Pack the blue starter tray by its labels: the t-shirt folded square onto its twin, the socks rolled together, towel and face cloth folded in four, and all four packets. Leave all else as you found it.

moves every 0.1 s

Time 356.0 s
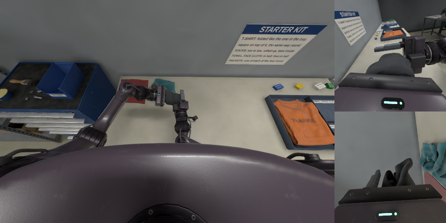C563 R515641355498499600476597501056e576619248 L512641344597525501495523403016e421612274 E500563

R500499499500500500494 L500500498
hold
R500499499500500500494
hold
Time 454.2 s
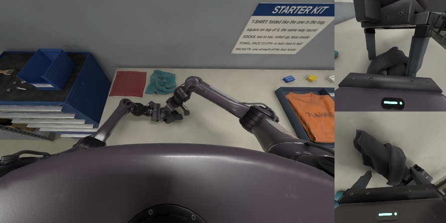C563 R495668334463593499436473428110e580596291 L503670331594534501500503400013e421616266 E500563

R501501501 L495498498
R502502501 L495498498
R502503502 L494498498
R502503502 L494498497
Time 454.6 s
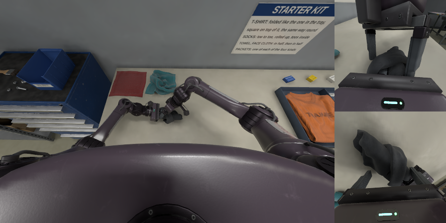C563 R494668334462593498437473427110e580597291 L501670332594534501500503400012e420616265 E500563

R502503502 L495497497
R502504502 L495497497
R502504502 L496497497
L497498497
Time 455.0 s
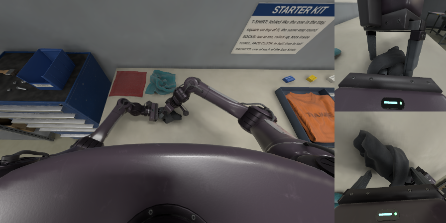C563 R494669334462592498437473427110e579597291 L500669331594534501500503400012e419615265 E500563

R504503502
R504503502
L498497498
R504503502
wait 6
L498497497
L497497497
L495496497
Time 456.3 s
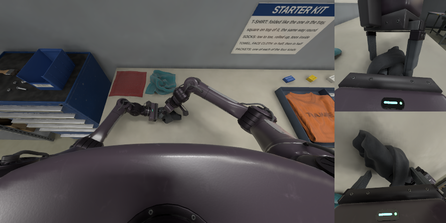C563 R493669334461592498437472428110e579597291 L499669331594534501500503400012e419615265 E500563

L494496497
L494496497
L493496497
L493496497
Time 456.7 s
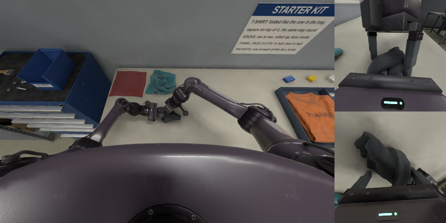C563 R493669334461592498437472428110e579597291 L498668331594534501500503400012e418615264 E500563

L493496497
L494497497
L495497497
hold
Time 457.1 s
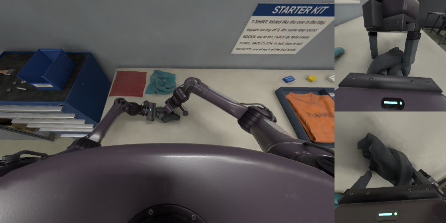C563 R493669334461592498437472428110e579597291 L496668332594534501500503400012e417615264 E500563

hold
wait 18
L498497498499500500510
L498497499
L498497500500500500513
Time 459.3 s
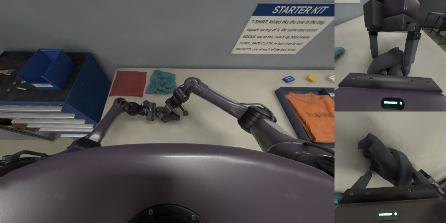C563 R493669334461592498437472428110e579597291 L496668332594534501501502400013e417615264 E500563

R505503502 L498497500
L499498498
hold
hold
